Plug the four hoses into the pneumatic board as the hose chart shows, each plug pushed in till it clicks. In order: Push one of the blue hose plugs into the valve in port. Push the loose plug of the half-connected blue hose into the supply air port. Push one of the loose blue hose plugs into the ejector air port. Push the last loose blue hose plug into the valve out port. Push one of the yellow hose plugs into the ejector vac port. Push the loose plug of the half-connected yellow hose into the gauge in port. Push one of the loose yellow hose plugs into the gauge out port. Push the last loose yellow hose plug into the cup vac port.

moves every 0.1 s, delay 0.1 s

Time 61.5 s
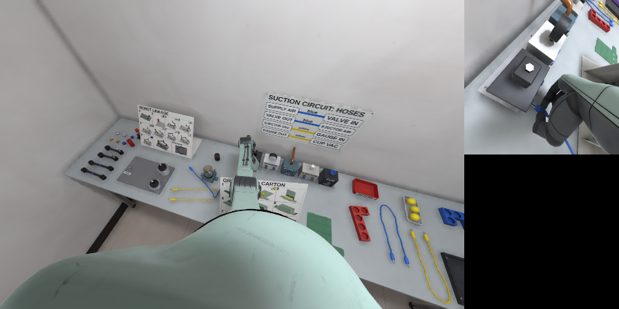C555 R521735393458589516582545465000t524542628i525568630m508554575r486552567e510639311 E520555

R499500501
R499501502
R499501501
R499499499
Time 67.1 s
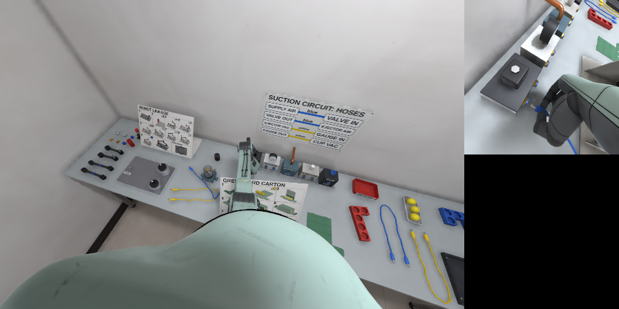C555 R522734390461589525584546469000t523543628i524569631m508554575r486551567e509648298 E520555

R502500504500499500500
R501500503
R501499503500500500500
R501499505
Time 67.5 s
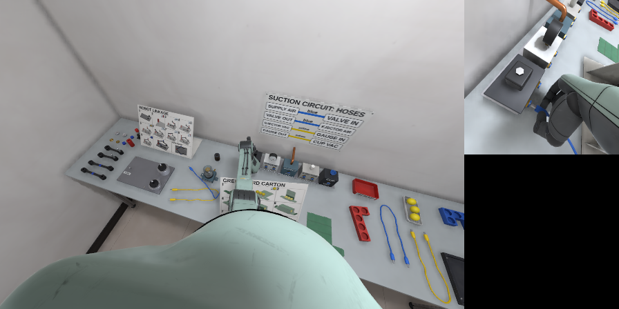C555 R523734392461589525584546470000t523543628i524569631m508554575r486551567e509647300 E520555

R502500505
R502500505
hold
Rt505520489i505479484
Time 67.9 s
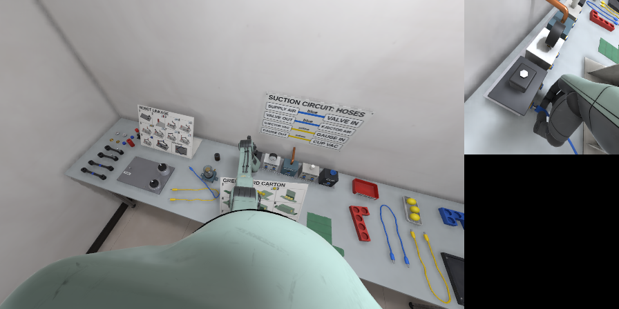C555 R523734394461589525584546470000t522543628i524569631m508554575r486551567e510645303 E520555

hold
hold
R501500503
R502500506
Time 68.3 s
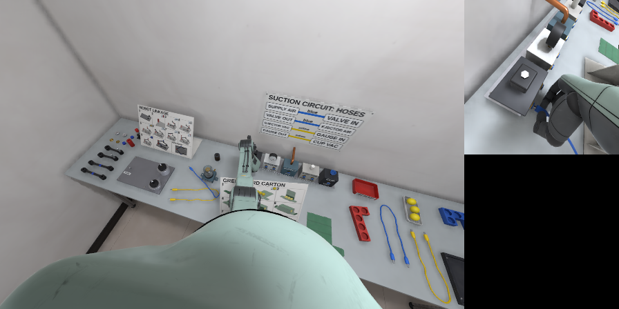C555 R523734394461589525584546470000t523543628i524569630m508554575r486551567e510645303 E520555

R502500508
R503499509
R503498510
R503499511
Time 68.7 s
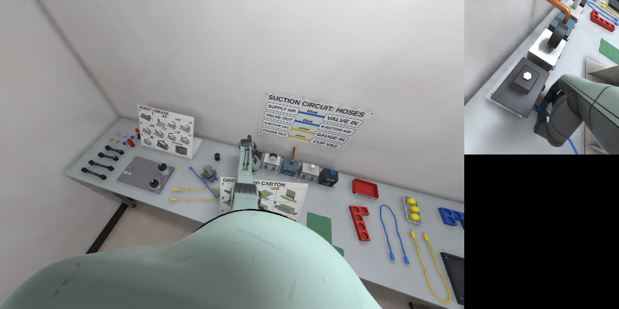C554 R524734396461589525584546470000t522543628i524569630m508554575r486552567e510643306 E520555

R502499510
R502499509t504520488i505479486
R502499510
hold
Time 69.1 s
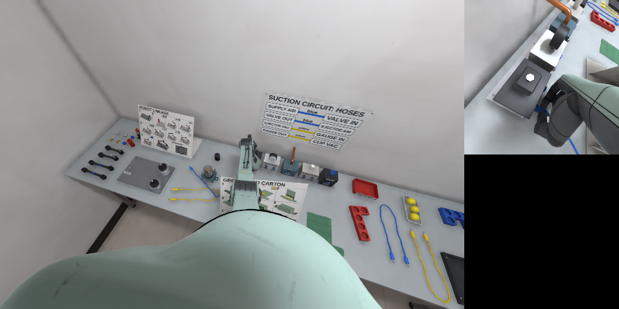C554 R524734397461589525584545469000t521543627i524569630m508554575r486551567e511642308 E520555

R502499510
R502499509
R501499506
R500498502
R499499500
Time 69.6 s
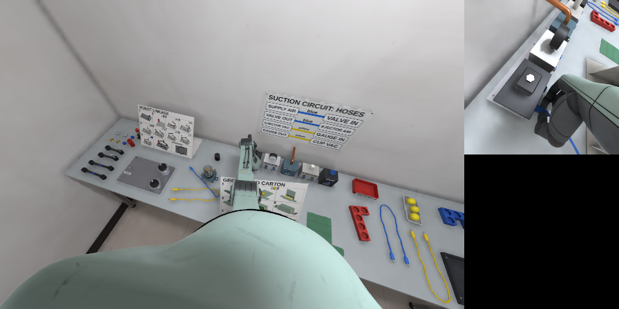C554 R524734397461589525584545469000t520543627i524569630m508554575r486551567e511642308 E520555

R498499498
hold
hold
hold
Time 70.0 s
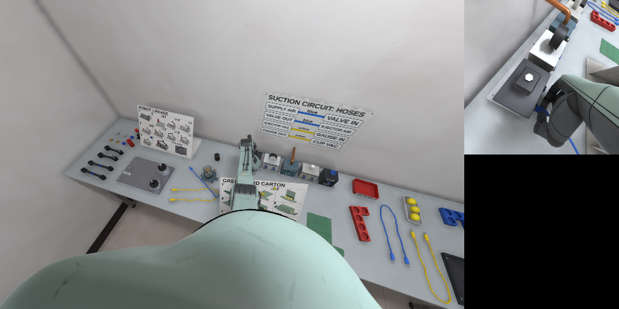C555 R524734395461589525584546470000t522543627i524568630m508554575r486551567e510644305 E520555

hold
R500500500t502516492i503484491
Rt501506497i501494497
Rt500499500i499500500
Ri498500500
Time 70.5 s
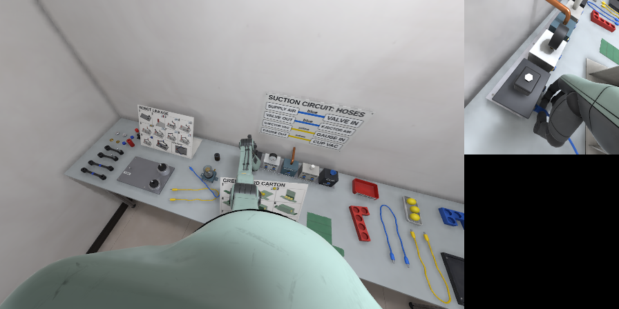C555 R524734396461589525584546470000t522542628i525569631m508554575r486551567e510643305 E520555

Rt500499500i500501500
Rt500499500
Rt500497500i500503499
Rt501493500i499507499m500499504r500499504
Rt501493501i499508499m500499507r500499506
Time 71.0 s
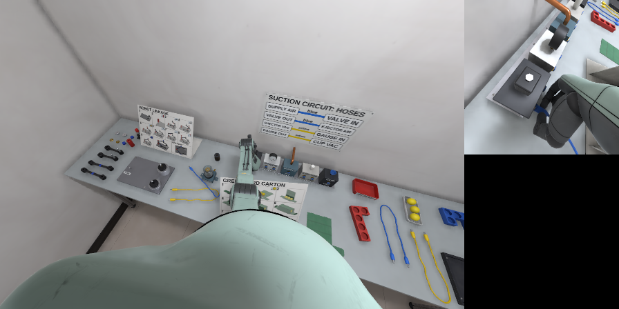C555 R524734396461589525584546470003t522540628i524571631m508554575r486552567e510643305 E520555

Rt500497501i499504500m500501508r500499506
Rt500501501m500500507r500499507
Rm500500507r501499506
Rt500501500m500499505r501498505
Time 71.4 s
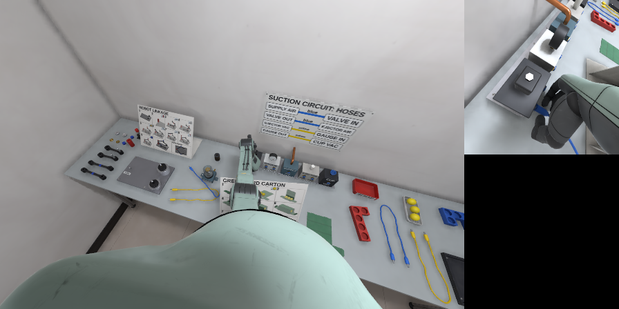C555 R524734396461589525584546470012t522535629i523578630m508553584r486550574e510643305 E520555

hold
Rm500500502
R500498499m500500501
R504489495
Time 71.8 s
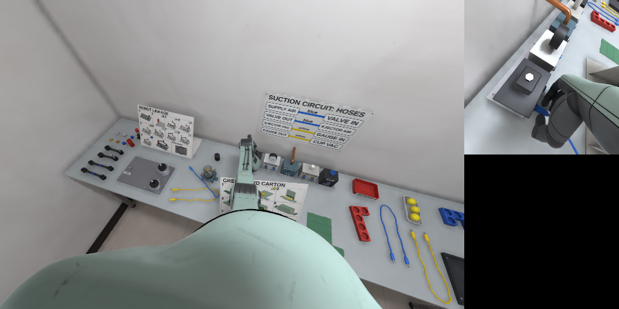C555 R524734395461589525584546470010t522536629i523578630m508552589r487548579e510643305 E520555

R506478491501500499500
R498472492503497494500
R487469495504495489500
R476465498506492484500t500497500i500502500
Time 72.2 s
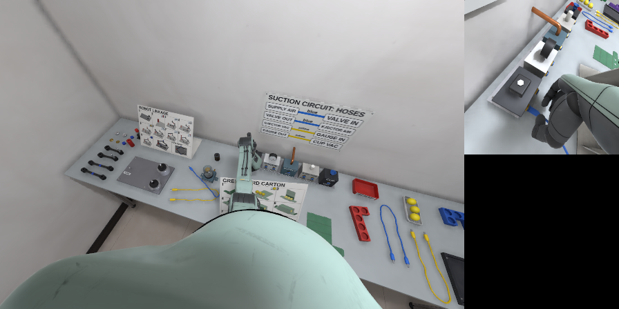C555 R524724393466590526587541473010t522536629i523578630m508552589r487548579e508649298 E520555

R466459499508489479500
R456459498508486478500
R449465498507484480500
R444475498506481483500
